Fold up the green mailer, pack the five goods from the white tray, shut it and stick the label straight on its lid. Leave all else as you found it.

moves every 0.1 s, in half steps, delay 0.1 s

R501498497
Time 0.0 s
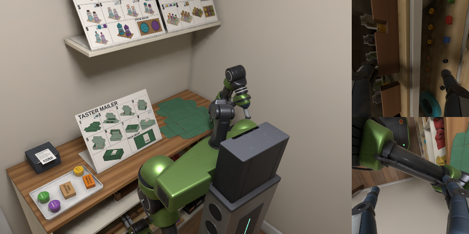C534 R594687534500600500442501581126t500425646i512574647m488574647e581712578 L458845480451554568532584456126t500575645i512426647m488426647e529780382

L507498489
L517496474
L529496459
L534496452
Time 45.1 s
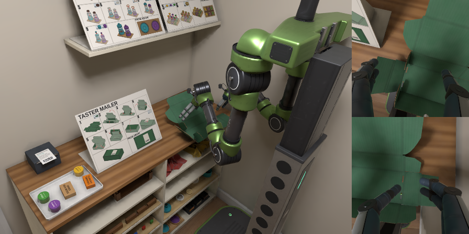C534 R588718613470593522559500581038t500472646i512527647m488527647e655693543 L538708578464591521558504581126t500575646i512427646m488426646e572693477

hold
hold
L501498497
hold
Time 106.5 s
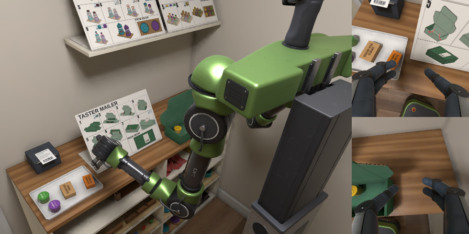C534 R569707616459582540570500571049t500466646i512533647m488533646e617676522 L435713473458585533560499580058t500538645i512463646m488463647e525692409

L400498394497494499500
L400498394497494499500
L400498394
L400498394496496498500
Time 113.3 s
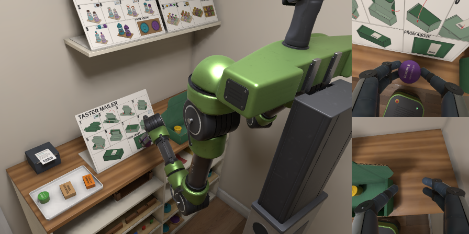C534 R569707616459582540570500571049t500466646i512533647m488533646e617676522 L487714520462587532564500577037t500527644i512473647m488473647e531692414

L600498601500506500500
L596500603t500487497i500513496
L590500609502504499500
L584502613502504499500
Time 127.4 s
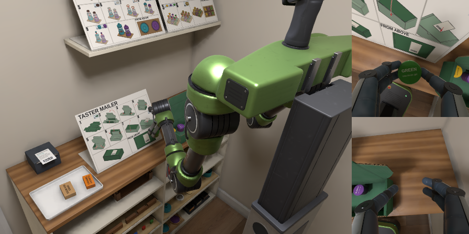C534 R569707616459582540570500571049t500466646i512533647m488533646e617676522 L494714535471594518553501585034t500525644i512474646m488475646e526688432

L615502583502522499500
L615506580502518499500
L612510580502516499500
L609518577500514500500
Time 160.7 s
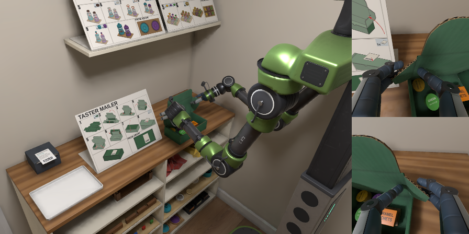C534 R546708608438565545559500581028t500477645i512522647m488523647e649686532 L505708565453565560579500562028t500523645i512478647m488477647e572690455

R506500478503540505500m500497499 L523500496505460504500t500501500
R504500475503538505500 L524500497505462504500
R498500466507532508500m500496499 L533500501509468507500m500504499
R493502457508526509500 L543502509510474508500
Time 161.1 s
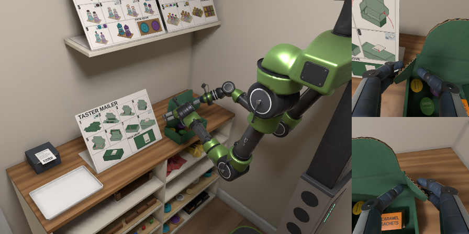C534 R547708605448563559575500566027t500478645i512522647m488523647e652689525 L508708565440563549563500577028t500522645i512478647m488477647e577691452

R486502453509516511500 L547502516510484508500t500502501m500505499
R482502455508508509500t500503500i500497500m500497499 L545502520510492508500t500497500i500504500m500503499
R487502470507502508500t500504499i500497499m500495499 L530500515509498507500t500497499i500503499m500504499
R495500484506500506500t500508498i500492498m500492498 L516500504506500506500t500492497i500507498m500507498
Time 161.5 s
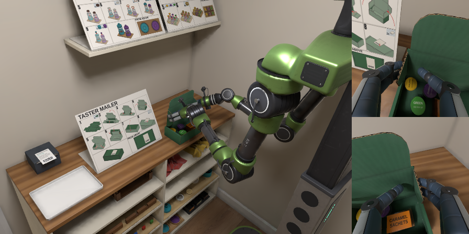C534 R545709599451558566581502559029t500477645i512523647m488524647e654690520 L514708567433558546556499583029t500523646i512478647m488476647e580692450

R506500494506500506500t500511496i500488496m500490497 L506500494506500506500t500489496i500511496m500510497
R511502496507500508500t500508496 L503502489507500508500t500491497
R515502498507500508500t500507497i500488496m500492497 L502502485507502508500t500493498i500511497m500508498
R518504499507498508500t500501500i500493498m500497499 L501504483507502508500t500499500i500507498m500503499
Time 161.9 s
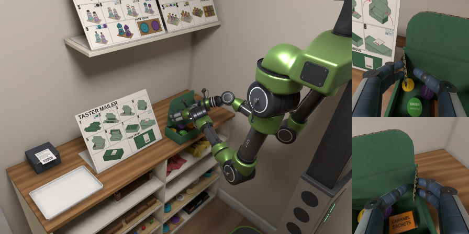C534 R545709598450554568581503558013t500488642i512519646m488517645e656691518 L515709567431554548556498583014t500513642i512481646m488483645e581692448

R517504501t500501500i500494498m500497499 L500504481t500499499i500506498m500503499
R517506501506498506500t500502499i500495498 L500506481505500504500t500498499i500506498m500503499
R517508497507500508500t500506498i500492498m500494499 L502506485509500507500t500494498i500509498m500507499
R516510493510500513500 L507510484513500511500
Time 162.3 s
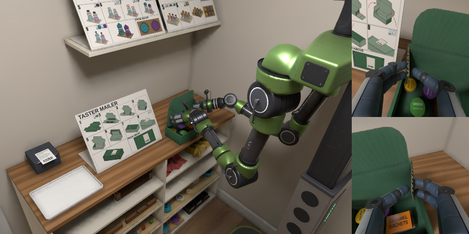C534 R548709598447550569581504559007t500490641i512514644m488514644e659691517 L515709564429550550556497583008t500511641i512486644m488486644e583692445

R520516486516500519500m500495499 L514516480519502517500m500506499
R524522481522498524500t500503500i500493499m500495499 L518522475525502522500t500496500i500506499m500505499
R525524483522500524500t500504499m500495499 L518524475523500523500t500496499i500506498
R521524485520500523500i500493498 L516524479521500520500t500495499i500506498m500505498
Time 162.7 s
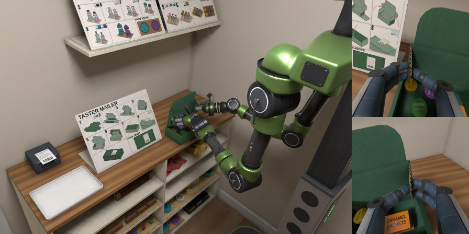C534 R550711596443539572580507560000t500494640i512510644m488511644e664692513 L517711562426539555558493582000t500507641i512490644m488490644e586693439

R517524490518500519500t500505498m500494498 L511522484517500518500t500495498i500507498m500506498
R513522490517500518500t500506498i500493497 L511522487517500518500m500507498
R513522490514500515500i500493498 L511522487515500517500t500495498i500507498
R512522493514500515500m500494498 L509524488514500515500t500494498
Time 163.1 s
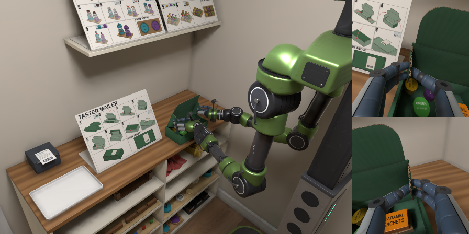C534 R553714594439522576579510561000t500494641i512509644m488510644e669693509 L519714559423523559559490580000t500506641i512491645m488490645e588693434

R510522494513500513500 L506522490513500513500i500507498m500507497
R509522495514500515500m500493498 L507524491514500512500
R508524493515500517500t500506498 L507526491516500516500m500508497
R507522496514500515500i500492497m500492497 L504522491515498514500i500508497
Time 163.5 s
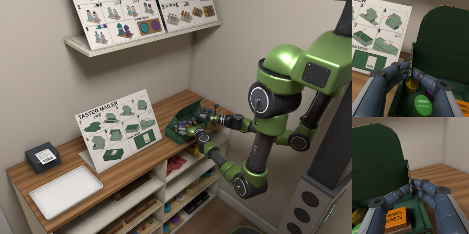C534 R555717593437513577578511562000t500494641i512509645m488511645e669693509 L521717557422513561560489579000t500506641i512491645m488490645e589693433

Lt500493497
Rt500507497
Rm500491497
hold
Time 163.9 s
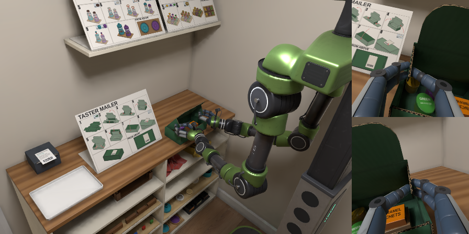C534 R556719593437504577577513562000t500494642i512509645m488511645e669693509 L521719556421505561560488579000t500506642i512492645m488490645e588693433

hold
Rt500509495i500490496m500489495 L498500501t500495498i500505498m500507497
Rt500513493i500487494m500486493 L497500499t500498499i500502499m500502499
Rt500514492i500486494m500485493 Lt500501500i500499500m500499500
R499500498
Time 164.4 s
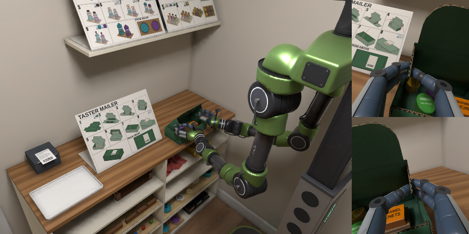C534 R556719593437504577577513562000t500495641i512508645m488510645e669693509 L521719556421504561560488579000t500507642i512491645m488489645e588693433

Rt500514493 L498500497t500502500i500498500m500499500
L498498497500502500500t500503500i500497500m500498500
L501492495495504499500t500510501i500491500m500492500
L507484491486508497500t500511502i500490501m500490500
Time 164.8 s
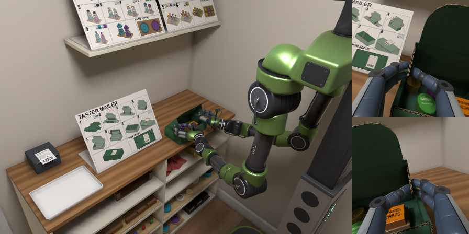C534 R556719593437504577577513562000t500495641i512508645m488510645e669693509 L520719556421505561560488579007t500510642i512487645m488485646e589693433

L508478490481510495500t500511503m500490500
L509476488480510493500i500495501m500495500
L510474485478510494500t500508502i500494501m500496501
L512462474478510494500
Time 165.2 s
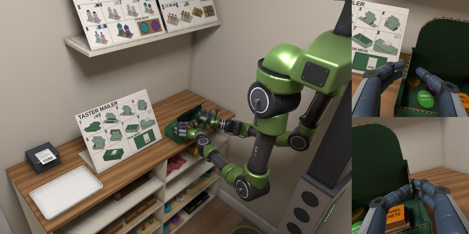C534 R556719593437504577577513562000t500495641i512508645m488510645e669693509 L522716555425514565565494576027t500521645i512479646m488477646e591693429

L514448461475512496500t500506501i500494501m500497501
L515442459464518510500t500505500i500495500m500496500
L510442462449524523500m500497500
L506448471439528534500
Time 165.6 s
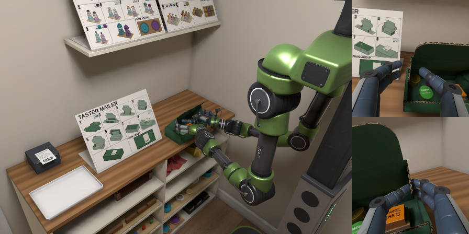C534 R556719593437504577577513562000t500495641i512508645m488510645e669693509 L525707550431523569572510568038t500528645i512473647m488473647e594692424

L503454477433528540500
L505460488432528543500
L506462494432530543500
L510468501432530543500
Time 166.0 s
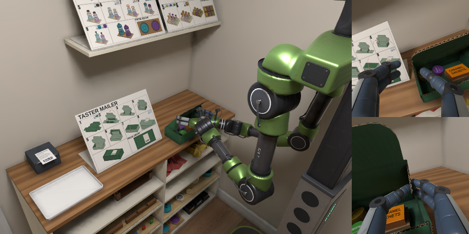C534 R556719593437504577577513562000t500495641i512508645m488510645e669693509 L526701547436532570575544549040t500529645i512472646m488472647e593692427

L512470509434530542500
L516474516434530542500
L520478523433532540500
L526482529433532540500
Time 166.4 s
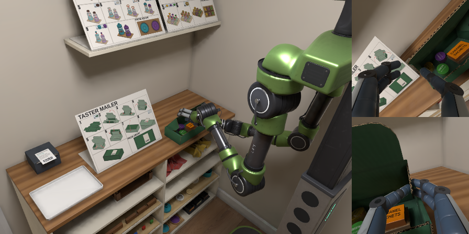C534 R556719593437504577577512562000t500495641i512508645m488510645e669693509 L528697549439542567566574514040t500529645i512472646m488472647e587693436

L531490537435530539500t500496500i500504500m500504500
L540502551438528537500t500495500i500505500m500505500
Rt500511495i500490496m500488495 L543510561447524532500m500505500
R502500499t500504499i500497499m500496499 L533510548464516521500t500496500i500505500m500505500
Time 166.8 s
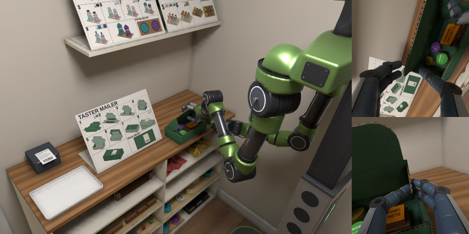C534 R556719593437504577577513562000t500495642i512508645m488510645e669693509 L534697557439553560545584472032t500525645i512476646m488476647e582691455

Rt500499500i500501500m500501500 L521506527t500496500i500504500m500505500
R501500502t500498500i500502500m500502500 L508504509491504505500t500496500i500504500m500505500
Rt500500499i500500499m500499499 Lt500496500i500504500m500505500
Rt500499500i500500499m500500499 L501502497t500496500i500504500m500501500
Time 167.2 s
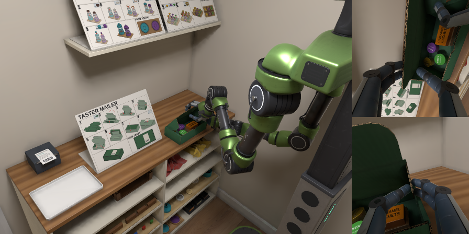C534 R556720593437505577577513562001t500493642i512511645m488513646e669693509 L536698561439554557540584463024t500521645i512480646m488480647e582690459

R502496499500498500500t500493501i500506500m500505500 Lt500496500i500505500
R506488499499492494500t500485502i500512501m500510500 L502500496t500496500i500499500
R510480497497488483500t500485503i500512502m500512501 Lt500496501i500499500m500499500
R514474496496484477500i500507501m500508500 Lt500496501
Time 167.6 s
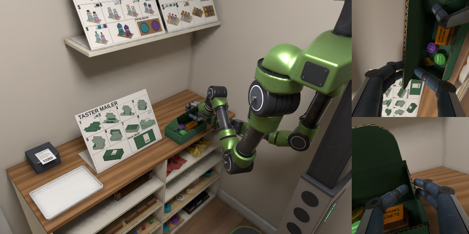C534 R556718593434507575575511565021t500482644i512519646m488520646e670693509 L536698561439555557539584462019t500516645i512480647m488480647e582690459

R519470496494482474500t500493502i500505501m500505501 Lt500495500
R530458492494484474500t500495501i500503500 Lt500494500
R543448493495486475500t500494500i500505500m500503500 Lt500494500
R566458521495490480500t500487500i500513500m500511500 Lt500494500
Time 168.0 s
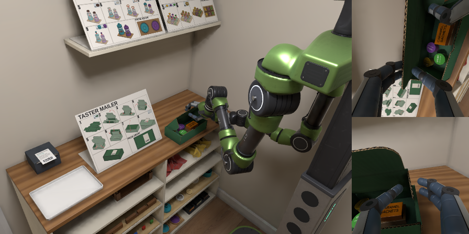C534 R559714592430517569570504571032t500475645i512524646m488525647e672693507 L536698561439555557539584462014t500511646i512480647m488479647e582690459

R583474558493496484500t500480500i500520500m500519500 Lt500498499i500503499m500503499
R588486585491498485500t500475500i500526500m500525500 Lt500492495i500508497m500509497
R578490593487498482500t500474500i500527500m500527500 Lt500486491i500515495m500515495
R545484583481498472500 Lt500481488i500518493m500518493
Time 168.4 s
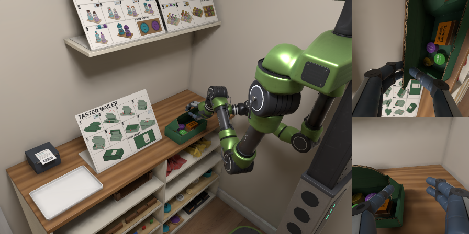C534 R572709601429527565568500573074t500453646i512545647m488545647e673693506 L536698560439555557539584462004t500504643i512483646m488483646e582690459

R504480570473496458500 Lt500486492
R460476558467496445500 Li500514495m500514495
R427480553460496437500
R402490554458496437500 L501500497
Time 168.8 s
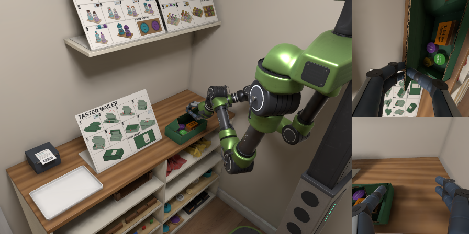C534 R572708612437552557565496576103t500440645i512559647m488560647e665692518 L536698560439555557539584462000t500500641i512486645m488486645e582690459

R387498553456498442500
R381506538459500450500 Lt500487492m500514494
R382512517463500457500
R386516480471500466500
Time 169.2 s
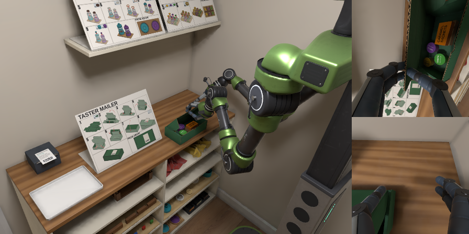C534 R554709620457580541563494578103t500439645i512560647m488560647e645681542 L536698561439555557539584462000t500501641i512486645m488486645e582690459

R389520447477500474500
R393524422482500481500
R398530407486500485500
R409540398
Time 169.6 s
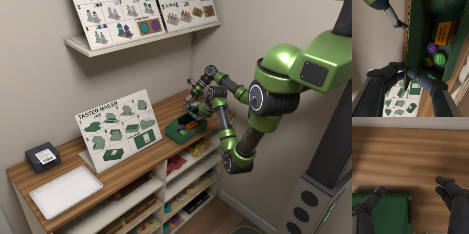C534 R535714611471591529562495579103t500439645i512560647m488560647e625668550 L536698560439555557539584462000t500501641i512486645m488487645e582690459

R423546397494500494500
R450538423
hold
hold
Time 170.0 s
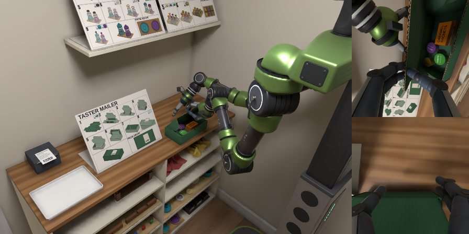C534 R525720598474593526562495579103t500439645i512560647m488560647e620666546 L536698560439555557539584462000t500501641i512486645m488487645e582690459

hold
hold
R501498497
R502512496
R501540495
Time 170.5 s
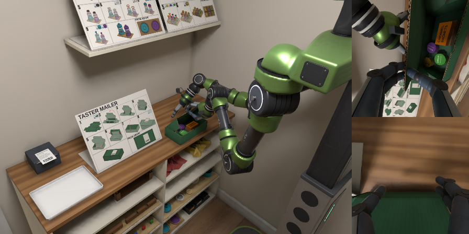C534 R524721597473593526562495579103t500439645i512560647m488560647e620666545 L536698560439555557540584462000t500501641i512486645m488487645e582690459

R503554493501500502500
R503548493502500503500
R504528495 L502504496512500512500
R505514497502500503500 L508512493530500531500t500487493i500514494
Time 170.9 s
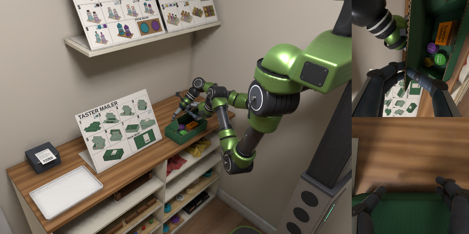C534 R524728596473592527562496579103t500439645i512560647m488560647e620667544 L536698560439554557539584463000t500501641i512486645m488487645e582690458

R503504498 L510518489547500549500
L511522487556500560500
L510524489556500560500
L509528492551502554500
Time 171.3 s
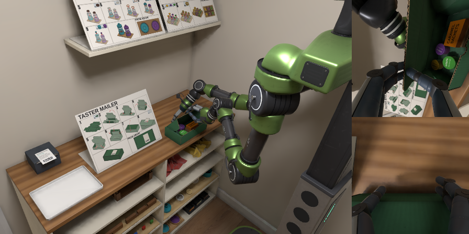C534 R525729596472592527562496579103t500439645i512560647m488560647e621668544 L537700560428523566516597485000t500500641i512486645m488486646e587693441

L509530492544502546500t500489494i500516493m500516493
L509532495538504540500
L503534498538502540500
L498534504543502544500
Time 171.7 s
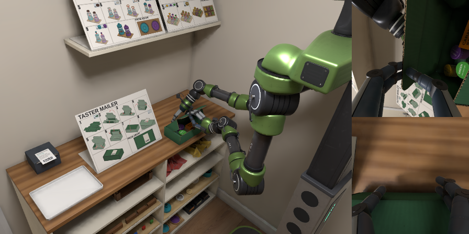C534 R524729596472592527562496579103t500439645i512560647m488560647e621668544 L537704559427488567491599508000t500500641i512484646m488484646e588693433

L493536511544502546500
L490536518537504539500t500490495i500518491m500519491
Rt500499500 L485534525525506527500
L480530526512504512500t500492496i500519491
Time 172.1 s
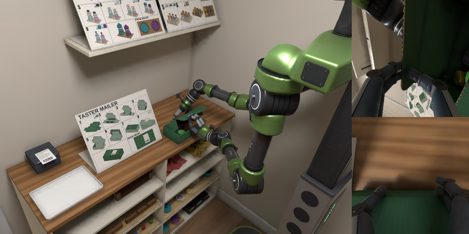C534 R524729597471592528562496578102t500440646i512560647m488560647e620667544 L536708560433457561469590529000t500498640i512484646m488484646e587693439

L479524524499502498500t500494498i500515494m500515494
R504502495501498502500t500498500 L486518515483500482500t500497499i500505499m500506499
R504500495505498504500t500497500 L492512507470498469500t500499499i500499501m500499501
R504500495506498506500 L501508502463500461500t500500498i500497500m500497500
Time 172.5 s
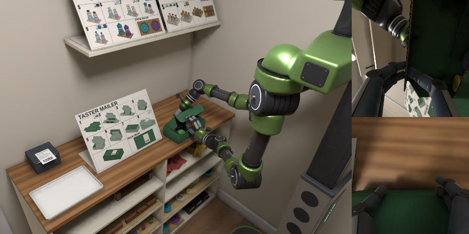C534 R524729597471592528562496578103t500440646i512560647m488560647e621668544 L533712563433459562470591528000t500500642i512484646m488484646e587693441

R504500495506498506500t500498499m500499500 L504508500461500458500t500502499i500497500m500497500
R503500493506498506500 L505508497459502455500t500504499i500498499m500498499
R503502493507498508500 L507508496458502453500t500515503i500496500m500497500
R505502492510498508500 L510508497457502451500t500516504i500496500m500497500
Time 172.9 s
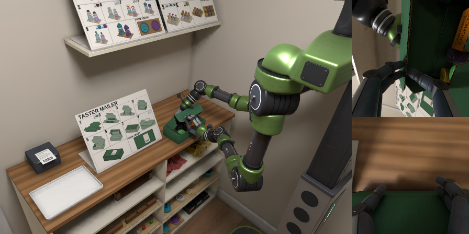C534 R524728597468590530562496578104t500439646i512560647m488560647e622669543 L533713563427484567488599511006t500502641i512478646m488478647e587693439

R506502494511498510500 L511508496453502449500t500515504i500497500m500498499
R506502494513500513500 L513506495452502447500
R506502494516500516500 L514506492450502444500t500505501
R506502494522500522500 L515508491451502445500t500503501m500503499
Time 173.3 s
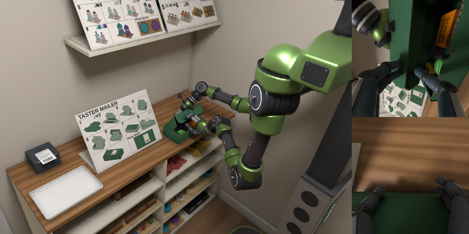C534 R524728597465587533562495578104t500438645i512560647m488560647e624672541 L534715562428520566515598487029t500518645i512471647m488472647e586693442

R506504494525500527500t500501501 L515512491453502449500i500505500m500504500
R507506491531500533500 L517518490457502456500i500508500m500504501
R506500494536500537500 L515522491464502463500i500507500m500505501
R508498493537500539500 L514530489476500475500
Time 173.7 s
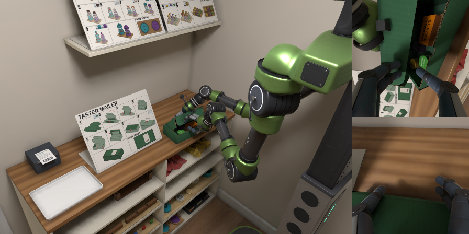C534 R524727596453577544563494578104t500439646i512560647m488560647e633679534 L537719559440557556542582461028t500521645i512474646m488476647e583691454

R508498493537500539500 L513538490
R508498493537500539500 L513544487495500496500
R509498495537500539500t500500499 L515546486501500502500i500498501
R510498494537500539500 L520534474506500506500i500496502
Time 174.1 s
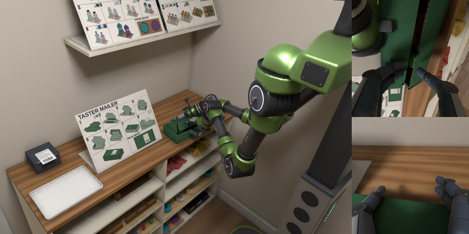C534 R524726596439556557564492576103t500439646i512560647m488560647e641685528 L539725557445566552548576456024t500521645i512480645m488480647e583691454

R510500494537500539500 L521518457510500508500i500495502
R514506492536500537500 L516500425512500512500i500495502
R514516489539500538500 L504490397513502513500t500499500i500503500m500501500
R518526487537500539500 L481478381513500513500t500497499i500504499m500503499
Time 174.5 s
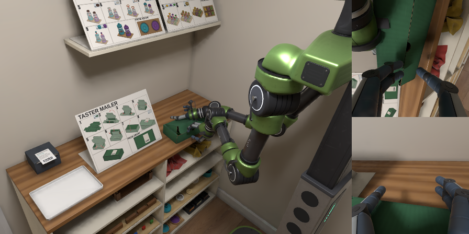C534 R523721596431533564565489575103t500439645i512560647m488560647e644686526 L542728549442560555544580459026t500521645i512476647m488480647e586693440

R523546488526504536500 L456470382512500512500t500499500m500501500
R511506496522504533500 L458470413i500503499
R510496497523502523500t500500501 L476480447i500502500
R508498498516502516500
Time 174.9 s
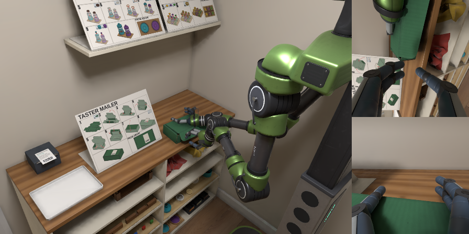C534 R525726595428515568567491574103t500439645i512560647m488560647e645687525 L537724534439554558540584464022t500520645i512480646m488481647e590693427

R508500498514500512500
hold
hold
hold
